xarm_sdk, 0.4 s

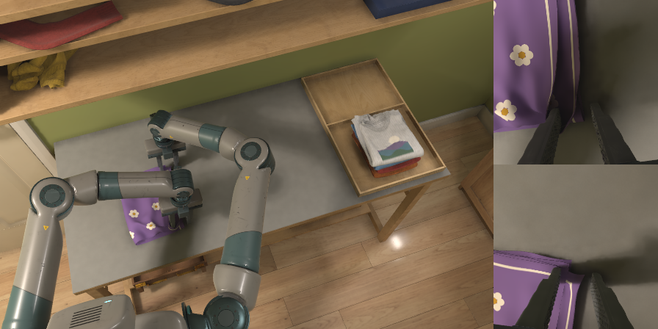R 699 -191 820, -1 9 -100, 2 -100 -9, 42. L 476 -183 826, -1 15 -99, 2 -99 -15, 42. Base. Camera -116 -239 2191, 47 -14 -87, -30 -95 -1
right.set_servo_cartesian([698.6, -190.7, 819.6, -175.0, 0.5, 1.3])
right.set_gripper_position(278)
left.set_servo_cartesian([476.4, -182.9, 825.9, -171.6, 0.3, 1.4])
left.set_gripper_position(281)
base.move(0.0, 0.0, 0.0)

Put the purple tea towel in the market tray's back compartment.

right.set_servo_cartesian([698.9, -212.1, 830.1, -178.7, 0.5, 1.3])
left.set_servo_cartesian([476.3, -203.9, 845.6, -176.5, 0.3, 1.4])
base.move(0.1, 0.0, 0.0)
